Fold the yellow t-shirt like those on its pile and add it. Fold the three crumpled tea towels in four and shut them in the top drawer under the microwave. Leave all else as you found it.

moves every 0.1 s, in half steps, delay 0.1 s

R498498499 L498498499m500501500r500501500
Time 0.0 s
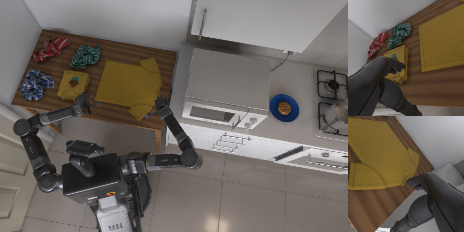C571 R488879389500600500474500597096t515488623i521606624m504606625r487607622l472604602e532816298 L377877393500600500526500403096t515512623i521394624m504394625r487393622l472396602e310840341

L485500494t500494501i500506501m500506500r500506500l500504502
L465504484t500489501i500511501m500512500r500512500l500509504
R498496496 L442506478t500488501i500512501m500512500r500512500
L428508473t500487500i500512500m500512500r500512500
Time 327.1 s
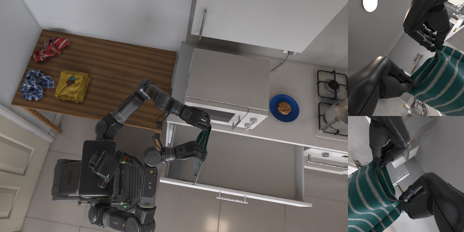C571 R538773299576564489563432537000t516541624i523553626m503546624r487547622l472549609e474792224 L543772328576564487451568554000t515456625i522446627m503450626r487453622l473451609e471816393

R480512507500500503500 L479514515500498503500
R472518512502500504500 L472520522500496503500
R471520513 L469522522499496504500
R472526514502502504500 L469524522501496506500
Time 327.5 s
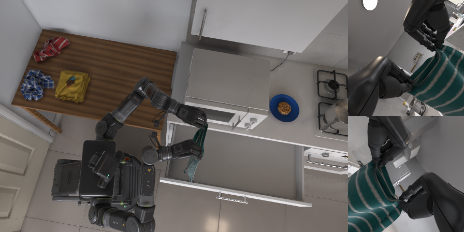C571 R534776301575565490564432536000t516541624i523553627m503546624r487547622l472549609e474792224 L539776331575565488449568553000t515456625i522446627m503450626r487453622l473451609e469818396

R473530513501502506500 L472528522501496506500
R476532512501500506500 L473532523501496506500
R478534513502500507500 L476536522500496507500
R482538511e504502505 L480538520500496507500
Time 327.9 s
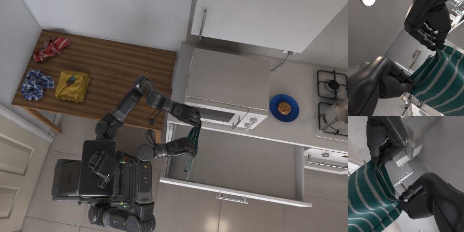C571 R529782305573568491566434536000t516541624i523553627m503546624r487547622l472549609e475792226 L533782336573568489446566552000t515456625i522446627m503450626r487453622l473451609e465821402

R486542509501502506500 L486542519500494507500
R491546506501502506500 L491546516
R496550505502500507500 L498550513501496506500
R505554504501500506500 L505554514501498506500
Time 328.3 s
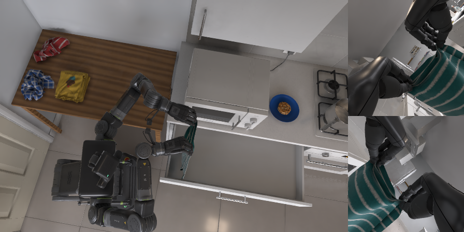C571 R527791308571570492568436535000t516541624i523553627m503546624r487547622l472549609e476793227 L530791339571570491442565550000t515456625i522446627m503450626r487453622l473451609e462826407

R509560501501500506500 L509560511501498506500e481528523
R510562500501502506500 L511560508501498506500
R511560498501502506500t504534481e517520497 L512558507501498506500
R516554495500502507500 L518554503502500507500
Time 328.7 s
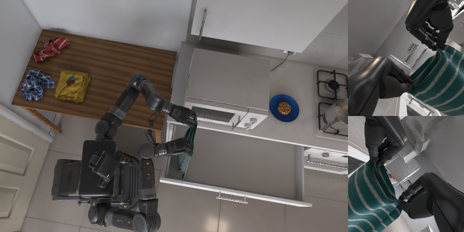C571 R528803310568573493570438534000t516541624i523553627m503546624r487547622l472549609e480797227 L532803341568573491440562550000t515456625i522446627m503450626r487453622l473451609e459832411

R523548492500500507500 L523548502502500507500
R534544490500500507500 L534542498502498507500
R545540489500502507500 L545540496502498507500
R552534486500502507500 L554534495502498507500
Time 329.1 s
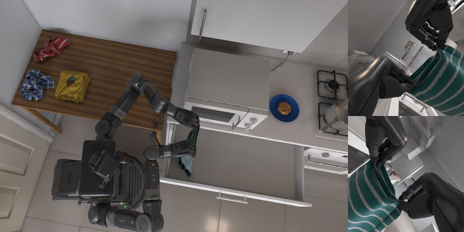C571 R534813310565576493573441534000t516541624i523553627m503546624r487547622l472549609e484802226 L538813340565576492437559550000t515456625i522446627m503450626r487453622l473451609e460836412

R555532486501500506500 L557532497501498506500
R554528487501500506500e515524493 L555526496501500506500
R551524488501502506500e511518498 L551524495501500506500
R545518489 L547518497502498504500
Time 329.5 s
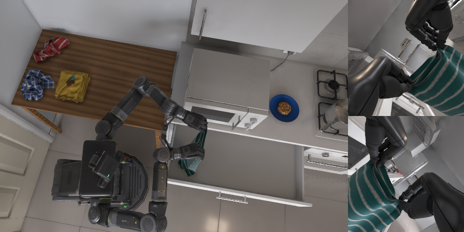C571 R545819308561579493576444534000t516541624i523553627m503546624r487547622l472549609e487807225 L549819339561579492435556551000t515456625i522446627m503450626r487453622l473451609e465838408

R544518487500500503500 L544518497500498503500
R544518487499500504500 L545518496502498504500
R544516487 L545514496
R540512489500502503500 L541510498502498501500
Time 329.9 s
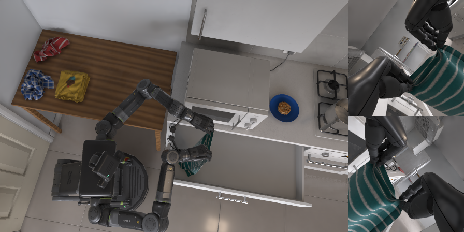C571 R554823307559581493577446534000t516541624i523553627m503546624r487547622l472549609e490811225 L558823338558581492433554551000t515456625i522446627m503450626r487453622l473451609e470839404

R537510490500502503500 L536510499500498503500
R534508490500500503500 L533508499e513496485
R530506490 L528506498
R517502490 L520502500502500501500
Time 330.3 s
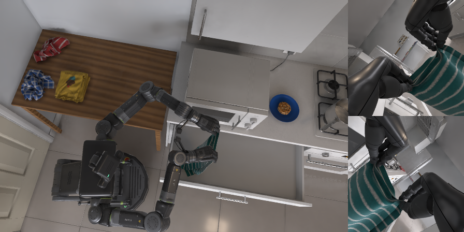C571 R561825307557582494578448534000t516541624i523553627m503546624r487547622l472549609e491814226 L565825337557582492432553551000t515456625i522446627m503450626r487453622l473451609e474839401

L507500500
R500500493
hold
hold
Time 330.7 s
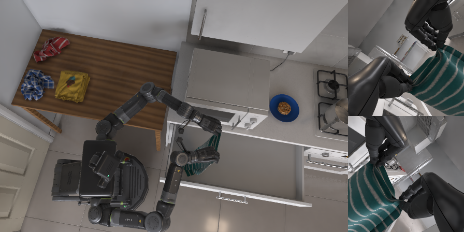C571 R563825306557582494578447534000t516541624i523553627m503546624r487547622l472549609e492815226 L567825337557582492432552551000t515456625i522446627m503450626r487453622l473451609e475838399

hold
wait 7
R499500494499502502500 L500498503 B500499501
R500500493499504502500 L502498501 B500497503
L502498501 B500494506
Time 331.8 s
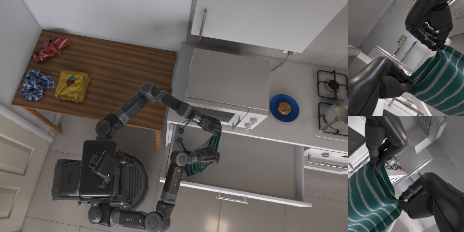C571 R563825306557582494578448534000t516541624i523553627m503546624r487547622l472549609e492815226 L567825337557582492432552551000t515456625i522446627m503450626r487453622l473451609e475838399

R500500490500504500500 L503498500501502498500 B500492508
R500500490500504500500 L506498499503504500500 B501491509
R501500491500506500500 L506500499502504501500 B501490510
R502500494500506500500 L507500500500504500500 B501488512
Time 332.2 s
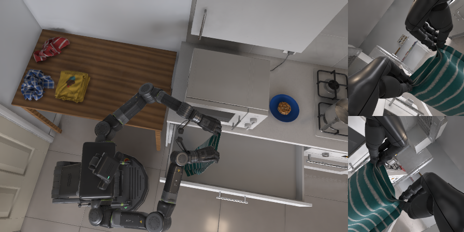C571 R563825306557582494578448534000t516541624i523553627m503546624r487547622l472549609e493814226 L567825337557582493432552551000t515456625i522446627m503450626r487453622l473451609e473839397

R500500493500508500500 L507500500500504500500 B500486514
R500498490500508500500 L506496499501504498500 B501485514
R500498490500508500500 L507498498502504501500 B501485515
R501500491498508499500 L508500499502506501500 B501484516
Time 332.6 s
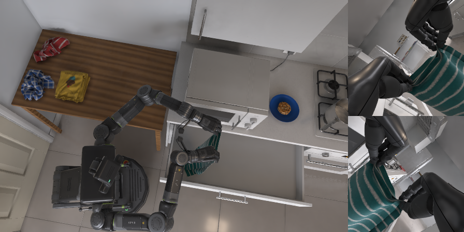C571 R563825307557582494579448533000t516541624i523553627m503546624r487547622l472549609e496814225 L567825337557582492432552551000t515456625i522446627m503450626r487453622l473451609e470839394

R503502492497508500500 L510502500500506500500 B501483517
R500498493499508502500e495494506 L509500501500506500500 B501483517
R500498490500508500500 L508500499501506498500 B501483517
R500498490500508500500 L510498497503506500500 B500484517
